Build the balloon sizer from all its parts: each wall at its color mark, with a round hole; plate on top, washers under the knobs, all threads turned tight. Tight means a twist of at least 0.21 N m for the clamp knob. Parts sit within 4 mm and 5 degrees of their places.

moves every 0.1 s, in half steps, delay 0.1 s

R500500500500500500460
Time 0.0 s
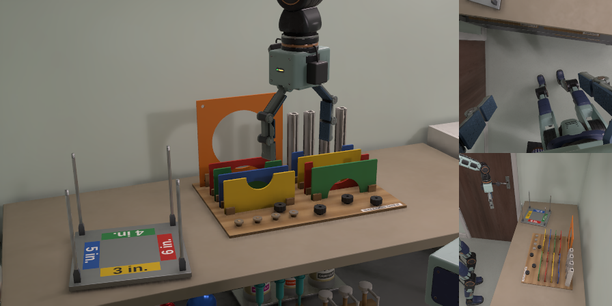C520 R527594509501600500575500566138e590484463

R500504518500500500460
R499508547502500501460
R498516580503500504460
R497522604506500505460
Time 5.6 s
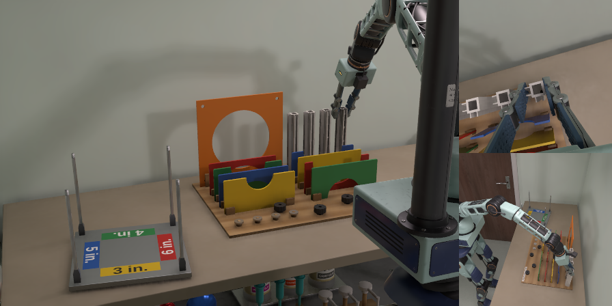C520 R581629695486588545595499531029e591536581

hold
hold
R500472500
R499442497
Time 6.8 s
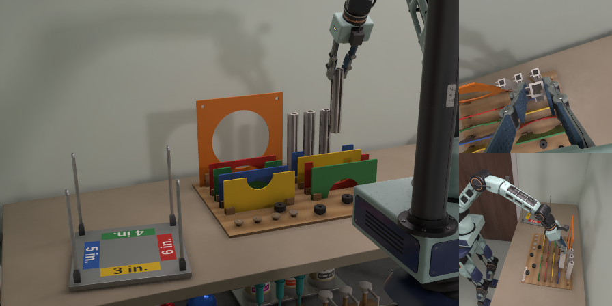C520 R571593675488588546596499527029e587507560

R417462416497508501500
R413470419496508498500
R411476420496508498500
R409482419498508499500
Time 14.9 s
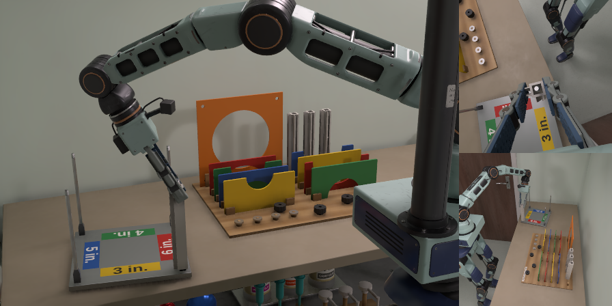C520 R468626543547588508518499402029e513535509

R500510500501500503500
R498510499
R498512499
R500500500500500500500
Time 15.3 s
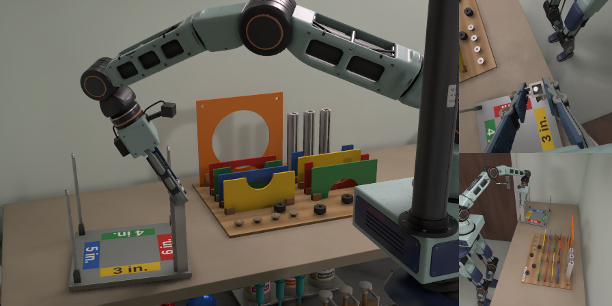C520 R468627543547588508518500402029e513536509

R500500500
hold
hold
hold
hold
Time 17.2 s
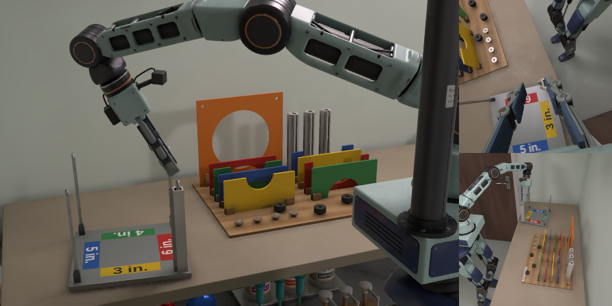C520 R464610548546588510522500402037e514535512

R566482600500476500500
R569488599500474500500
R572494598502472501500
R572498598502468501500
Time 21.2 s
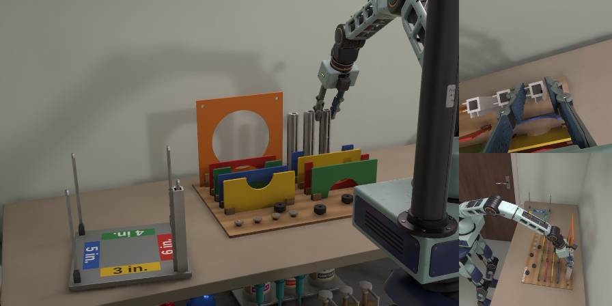C520 R567630691486589544595499531037e595534580

hold
hold
hold
hold
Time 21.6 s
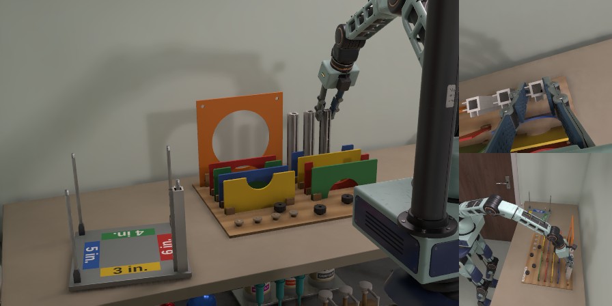C520 R568630690486589544595499531029e595533580

hold
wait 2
R500470500e507488495
R501440498
R503420486
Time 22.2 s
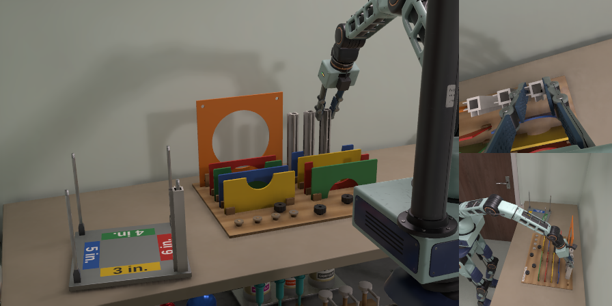C520 R567628691486589544595499531029e596532579

R501418471
R494414445
R485414423
R468426408
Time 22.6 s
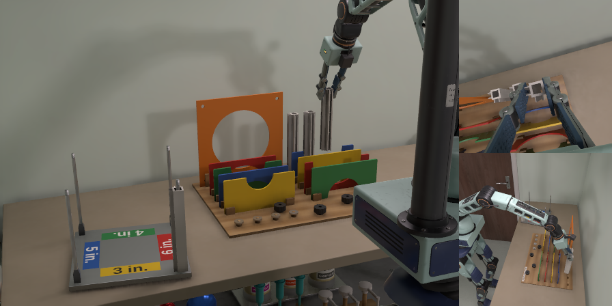C520 R567610684486588545595499531029e597519571

R453440403498500499500
R439454403
R430462403
R425470404
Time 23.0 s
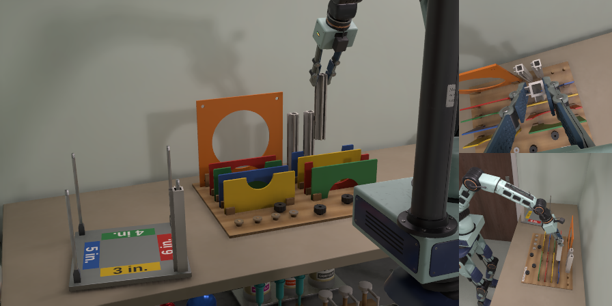C520 R558596664486588545595499531029e593501554

R419474406
R414478408
R412478411
R411480413
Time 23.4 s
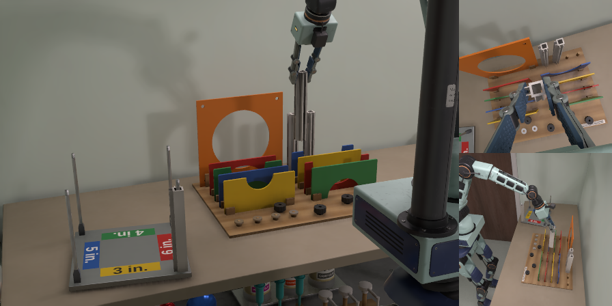C520 R541590644486588545595499531029e586492539

R411480415
R410482417
R408482420
R406482420
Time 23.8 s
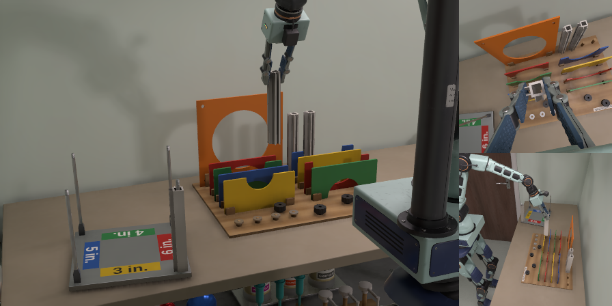C520 R522585625487588545595499531029e580488529

R405478421
R404478423
R402480422
R403480425
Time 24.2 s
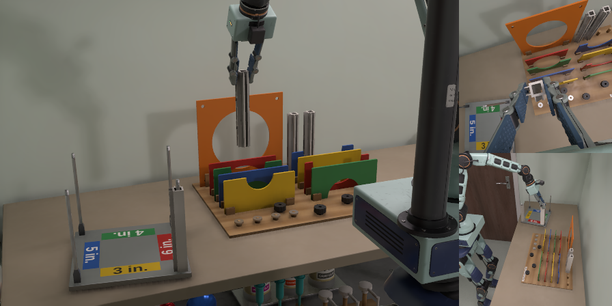C520 R501581608487588545595499531029e574488524

R405478426
R404476428e460516504
R402474428
R401474430
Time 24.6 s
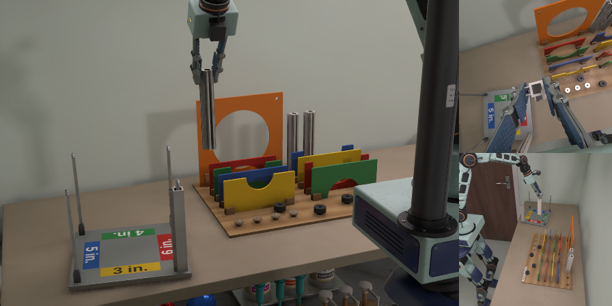C520 R480576592487588545595498531029e566490523

R402474431
R414478439
R429480449
R450486466
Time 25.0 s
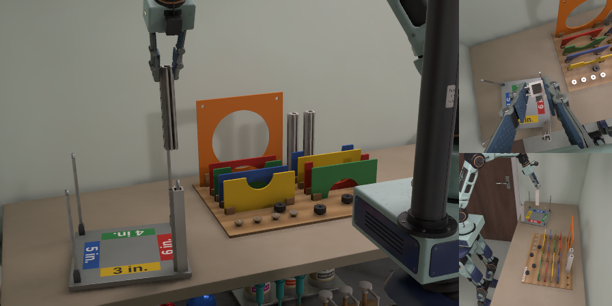C520 R459570577487588545595498531029e553496523

R469490478
R487496491
R496498498
hold
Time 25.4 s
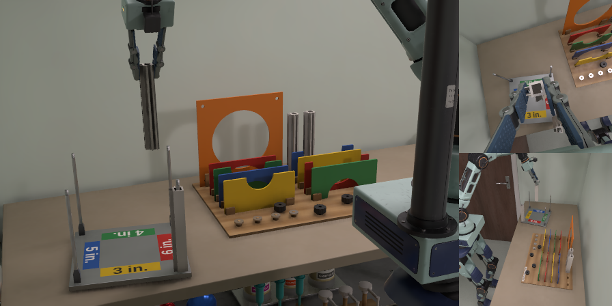C520 R451568572487588545595498531029e547499522

hold
R505502525500504500500
R512504553498508499500
R518508576497512501500
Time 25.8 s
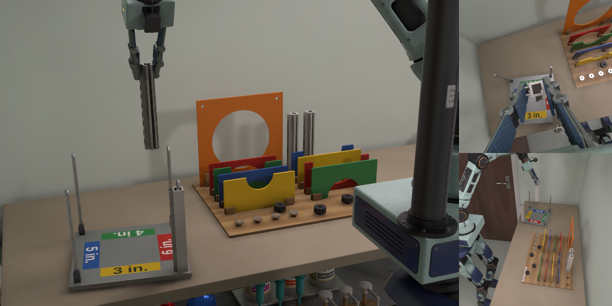C520 R452568574487588546595498530029e547500523

R520508586499514502500
R519508579500512500500
R513510563500510500500
R508518538
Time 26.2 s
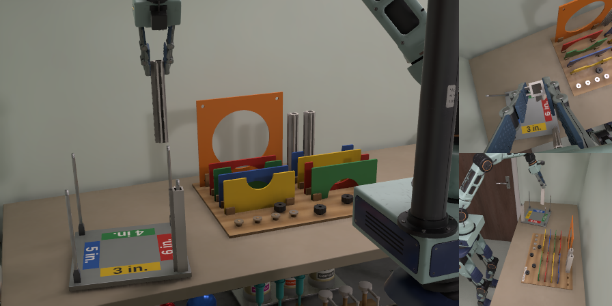C520 R456570591491589545598499521029e545504529

R504524515502502501500
R503526504
R500522500
R500512500
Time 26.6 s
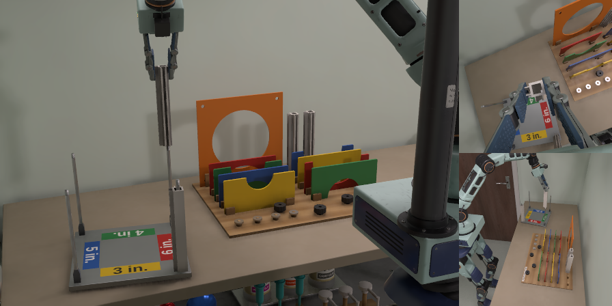C520 R457575596492589546598499518029e544505531

R500504500
hold
hold
R500524500
R500554500
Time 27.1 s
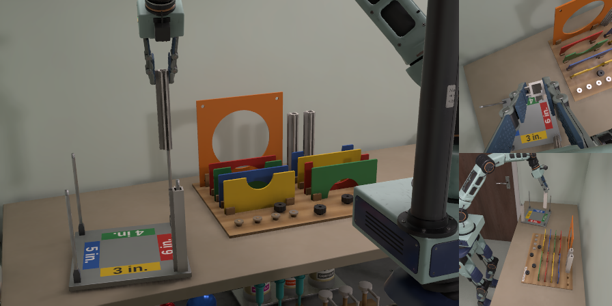C520 R457577596492589546598499518029e544505532

R500584500
R500598500
R500606500
R500606500e479526516
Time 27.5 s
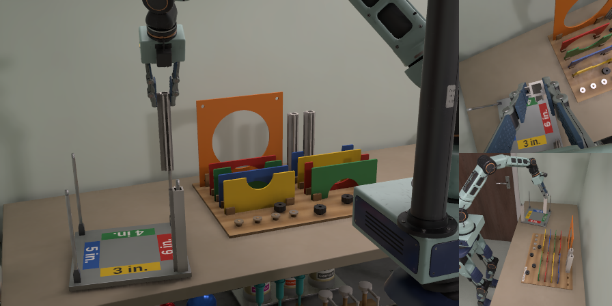C520 R457593596492589546598499518029e542508533

R499594497e479526514
R500576500e481524511
R501552498
R500532500
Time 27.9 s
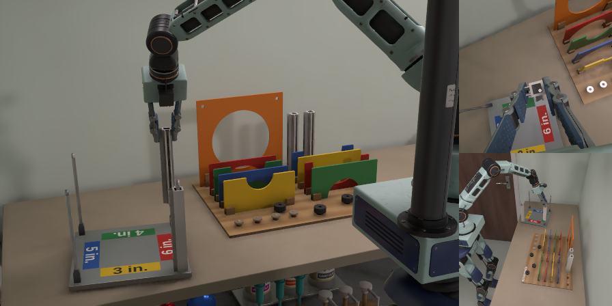C520 R457614596492589546598499519029e537513535

R502514501
R502504501
hold
hold
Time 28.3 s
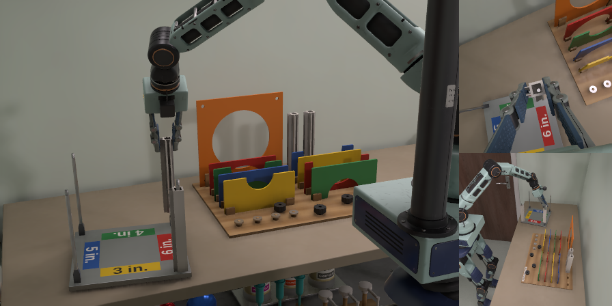C520 R457618596492589546598499519029e536515536

R498500499
R501504498
R502508496501500498500
R502510496
R499510497
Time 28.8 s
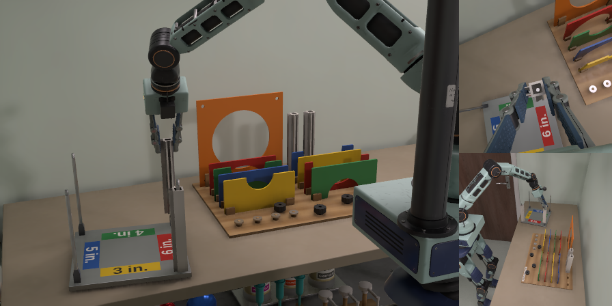C520 R458619596493589546598499519029e536515536

R500512500
R500512500
R500510500
R500510500
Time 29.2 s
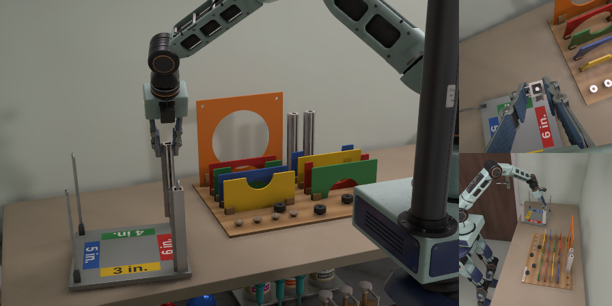C520 R458622596493589546598498519029e535516536

R501510498
R501510498
R500510500
R500512500
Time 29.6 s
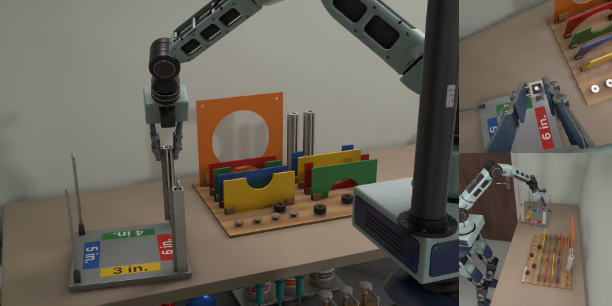C520 R458624595493588546598498519029e534517536

R500512500
R500510500
R500510500
R500510500
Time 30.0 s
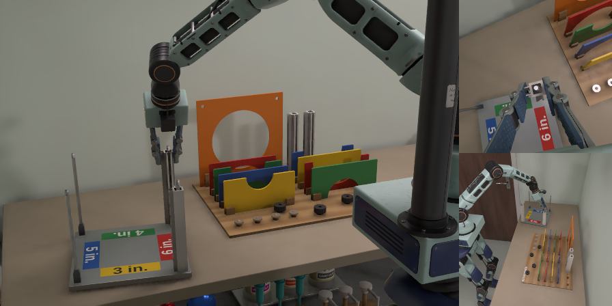C520 R458626596493588546598498519029e533518536

R500510500
R500512500
R500512500
R500500500
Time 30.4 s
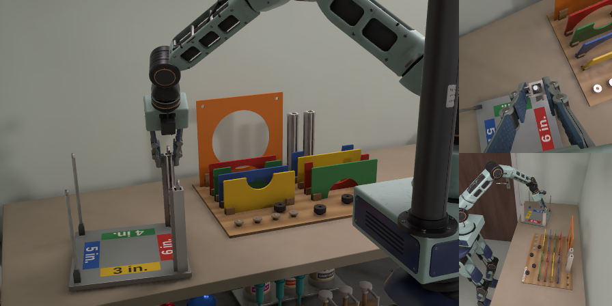C520 R458628596493588546598498519029e532519536

hold
hold
hold
hold
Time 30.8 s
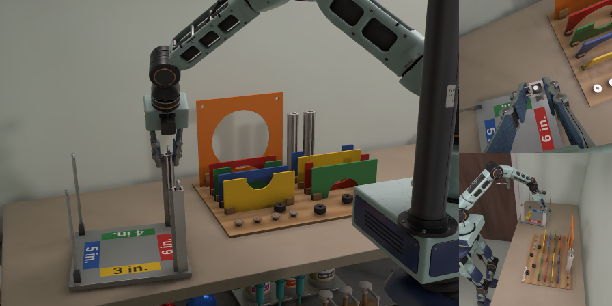C520 R458628596493588546598498519029e532519536

hold
R500500500500500500513
hold
hold
hold
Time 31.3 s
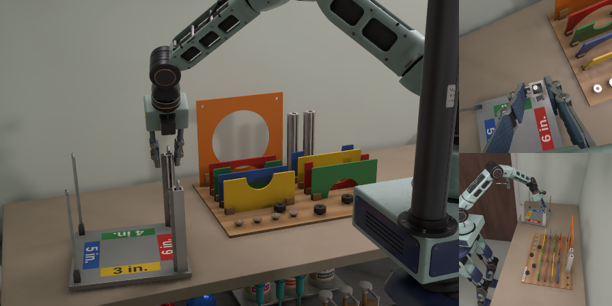C520 R458628596493588546598498519040e532519536

hold
hold
R503480490
R504460478500500500495
R507446472
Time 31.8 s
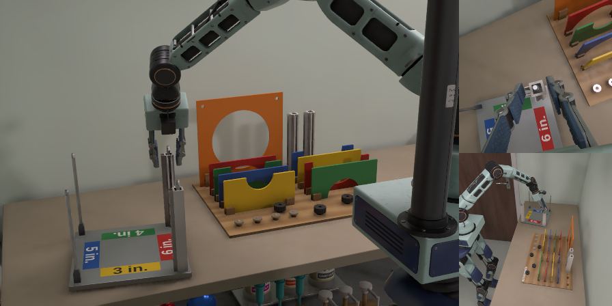C520 R458626595493588546598498519042e533518535

R513440478
R530438499500500500500
R550438525502498501500
R568450552504498500500
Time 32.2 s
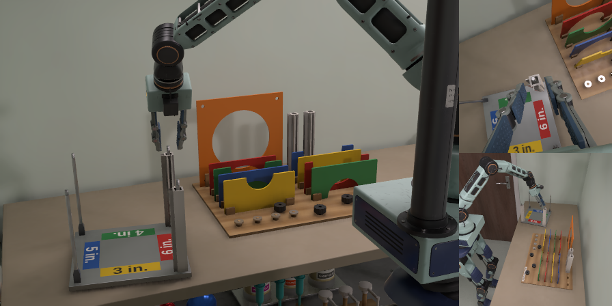C520 R461614591492588547598499519037e539509531

R579466571506498501500
R581480579506498501500
R583488584506498501500
R583496584506496501500
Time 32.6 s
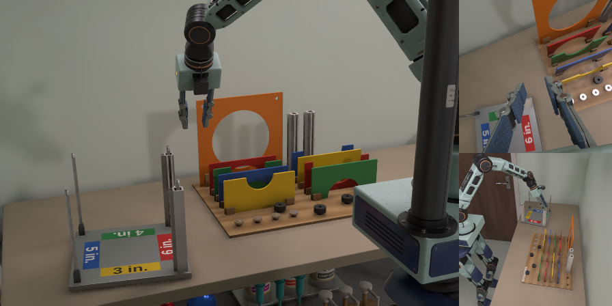C520 R477605605490586550598499521037e551501533

R583502584508496502500
R583506584508496502500
R582510586508496502500
R581514585508498502500e531502531
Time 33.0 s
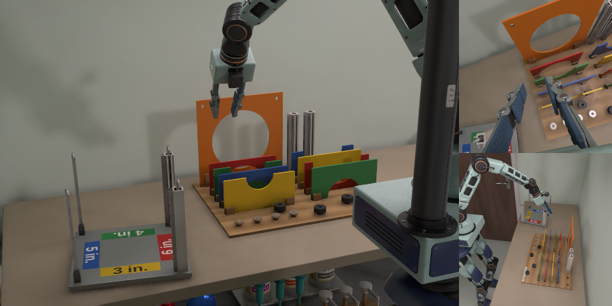C520 R496605623487583554597499524037e560498536

R582516581508498502500
R584518582508496502500
R584520582510496503500
R582522581510496503500
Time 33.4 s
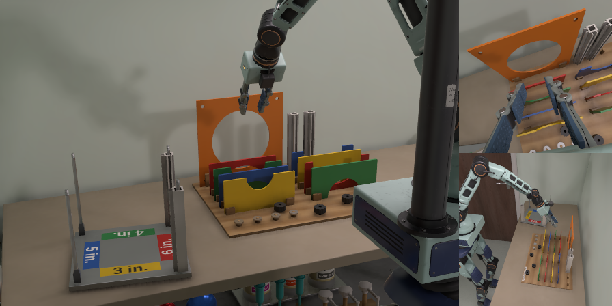C520 R514609641485580558597499526037e566499544

R582524581508496502500
R582524581508496502500
R580526578510498503500
R570524566508498502500
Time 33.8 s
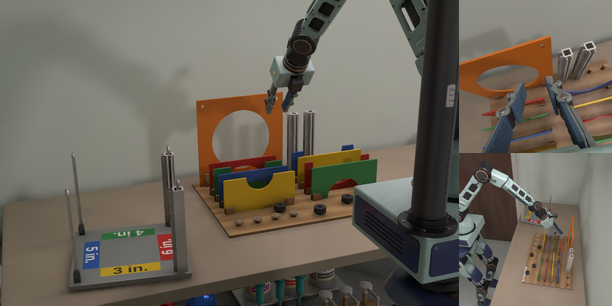C520 R532614659481576562596499529037e573504553

R557520555507496504500
R542512541505498503500
R526508524
R511504510
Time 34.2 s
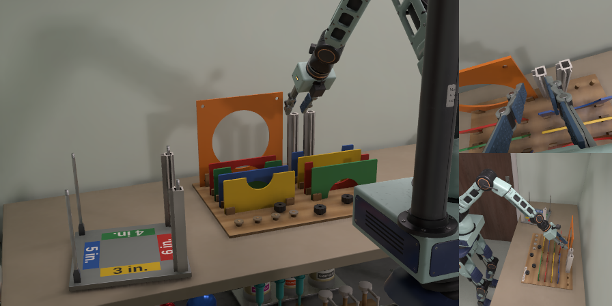C520 R545619671479573565595500531037e579509561

hold
hold
R497498501
hold
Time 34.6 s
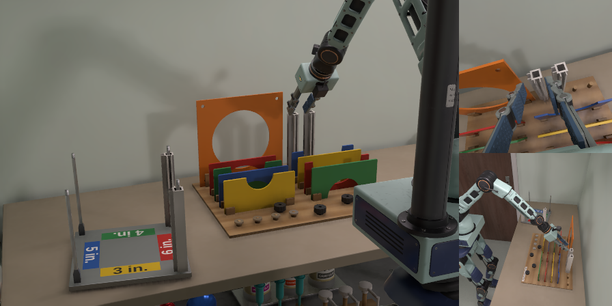C520 R546620672479572566595500531037e580510562

R498502504
R496516518
R491530531503500499500
R490540538
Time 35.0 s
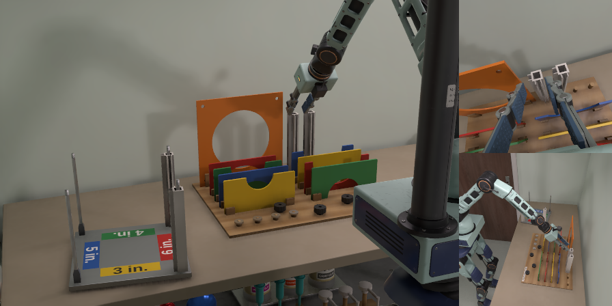C520 R545620673479572566595500531037e580512564

R488534532
R494526526
R495520520
R495510511
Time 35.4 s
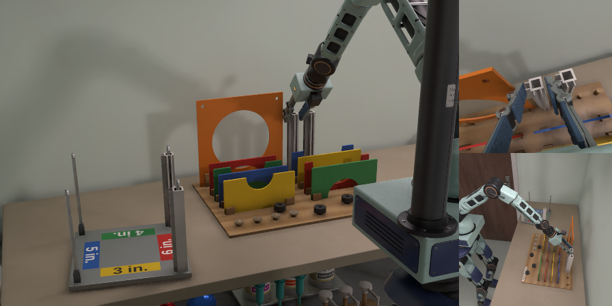C520 R543628681479572566595499531037e577520570

R498504504
hold
R497500501500500500463
hold
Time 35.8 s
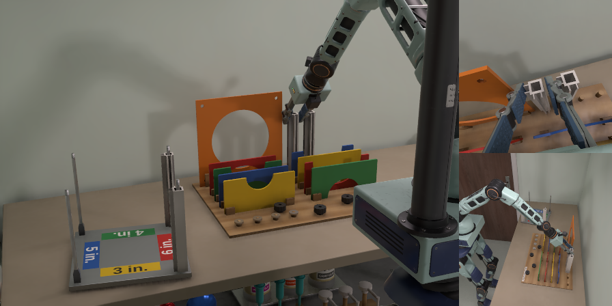C520 R543630682479572567595499531037e577522571

R500500500
hold
hold
hold
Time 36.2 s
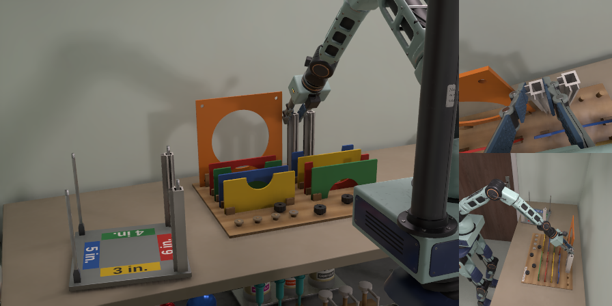C520 R543630682479572566595499531029e577522571

R500474500
R502444501
R503418499e577468489
R504410496e577468485
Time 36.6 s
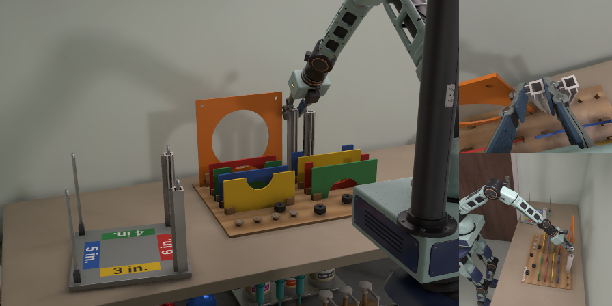C520 R542624682480572567595499531029e581519570

R504406479e558456469
R503408459e538444452
R496410440e522436437
R490414426e514434427
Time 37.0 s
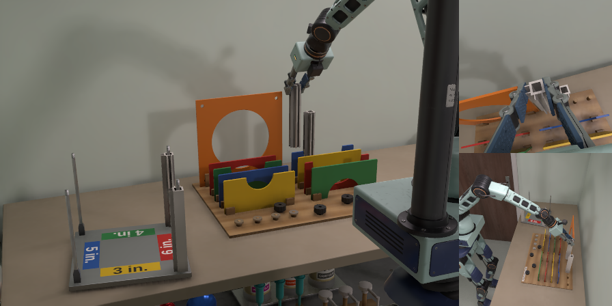C520 R543604678479572567595499531029e593509563

R481422417e505438422
R474428413498498499500e501444418
R466436407498494499500e502452420
R460444406500488500500e511458425
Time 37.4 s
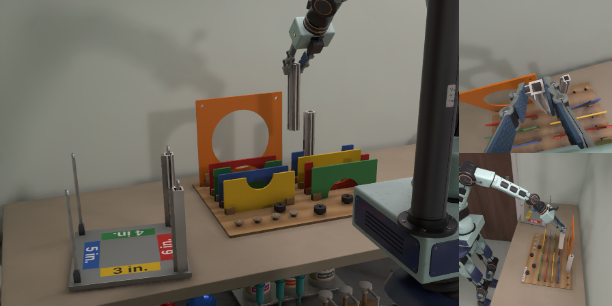C520 R540586661479572567595499531029e594495546

R460454411498472499500e530468436
R458462414498454499500e549482455
R455468415497444501500e566494470
R453470416499444502500e575504488
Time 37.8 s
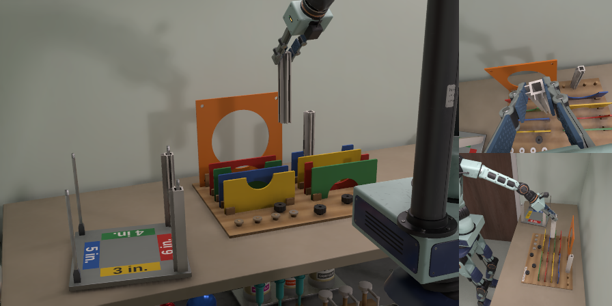C520 R531575641466572561587498550029e600488532

R448472411499442502500e586516507
R448474407499438502500e592530526
R449478405499436502500e590542543
R448484403499436502500
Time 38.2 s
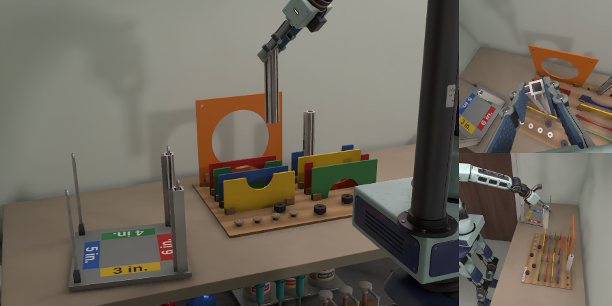C520 R520569621444572541558499581029e616490531

R448490403499438502500
R450498403499438502500
R454504412497442501500
R463510426497450501500
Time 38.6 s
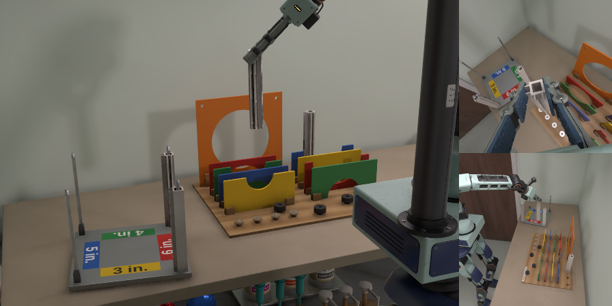C520 R509567600432572512516498599029e629500542

R471512441499462502500
R482510460499476502500
R491506478499486502500
R497502492500494500500
